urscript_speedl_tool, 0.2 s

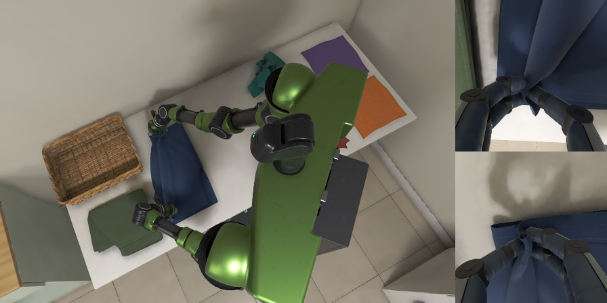R -402 1527 693, -12 99 8, 90 7 42, 0, tips 0 -14 143, 12 2 146, -12 3 145. L -321 1524 269, 1 100 1, 89 -1 45, 0, tips 0 3 144, 12 -12 146, -12 -11 146. Base. Camera 1560, -3 93 36, 100 3 0

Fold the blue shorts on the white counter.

speedl(in_tool([0.000, 0.000, 0.000, 0.00, 0.00, 0.00]), a=5) # right
rq_move(255) # right
set_thumb([0.000, 0.000, 0.000]) # right
set_index([0.000, 0.000, 0.000]) # right
set_middle([0.000, 0.000, 0.000]) # right
speedl(in_tool([0.002, -0.001, 0.005, 0.00, 0.00, 0.00]), a=5) # left
rq_move(255) # left
set_thumb([0.000, 0.000, 0.000]) # left
set_index([0.000, 0.000, 0.000]) # left
set_middle([0.000, 0.000, 0.000]) # left
set_base([0.000, 0.000, 0.00])
